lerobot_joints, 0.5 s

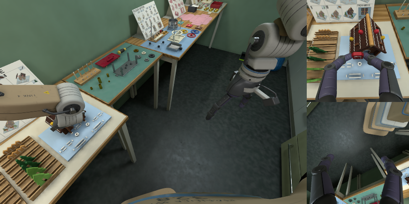R joints 134 53 -121 132 -77 22 68, 294 -332 311, 0 0 -100, -11 99 0, 123, tips 0 -70 146, 0 70 147. L joints 89 6 -125 78 -78 -33 -57, 518 287 155, 50 49 -71, 69 -72 0, 25, tips 0 21 145, 0 -21 146. Torso joints 659. Base. Camera 91 -22 674, 63 -17 -76, -26 -97 0
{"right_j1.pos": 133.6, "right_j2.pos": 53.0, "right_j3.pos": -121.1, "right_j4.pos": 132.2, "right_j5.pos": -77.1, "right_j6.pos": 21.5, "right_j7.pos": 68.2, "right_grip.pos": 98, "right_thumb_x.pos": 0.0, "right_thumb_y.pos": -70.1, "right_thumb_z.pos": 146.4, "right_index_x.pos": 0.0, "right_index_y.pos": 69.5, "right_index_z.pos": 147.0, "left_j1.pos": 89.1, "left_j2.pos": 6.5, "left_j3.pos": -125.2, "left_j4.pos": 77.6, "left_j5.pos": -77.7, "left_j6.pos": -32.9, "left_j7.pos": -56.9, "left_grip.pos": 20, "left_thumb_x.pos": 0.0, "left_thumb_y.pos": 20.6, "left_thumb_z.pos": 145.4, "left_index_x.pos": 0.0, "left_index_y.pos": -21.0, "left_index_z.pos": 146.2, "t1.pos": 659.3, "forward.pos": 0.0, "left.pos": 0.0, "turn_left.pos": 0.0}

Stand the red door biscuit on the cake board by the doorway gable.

{"right_j1.pos": 133.6, "right_j2.pos": 52.9, "right_j3.pos": -121.0, "right_j4.pos": 132.2, "right_j5.pos": -77.1, "right_j6.pos": 21.6, "right_j7.pos": 68.3, "right_grip.pos": 97, "right_thumb_x.pos": 0.0, "right_thumb_y.pos": -69.7, "right_thumb_z.pos": 146.3, "right_index_x.pos": 0.0, "right_index_y.pos": 69.5, "right_index_z.pos": 147.0, "left_j1.pos": 70.7, "left_j2.pos": -5.0, "left_j3.pos": -125.8, "left_j4.pos": 36.9, "left_j5.pos": -58.4, "left_j6.pos": -33.5, "left_j7.pos": -82.4, "left_grip.pos": 8, "left_thumb_x.pos": 0.0, "left_thumb_y.pos": 11.9, "left_thumb_z.pos": 142.8, "left_index_x.pos": 0.0, "left_index_y.pos": -8.2, "left_index_z.pos": 141.3, "t1.pos": 659.3, "forward.pos": 0.0, "left.pos": -0.1, "turn_left.pos": 0.0}
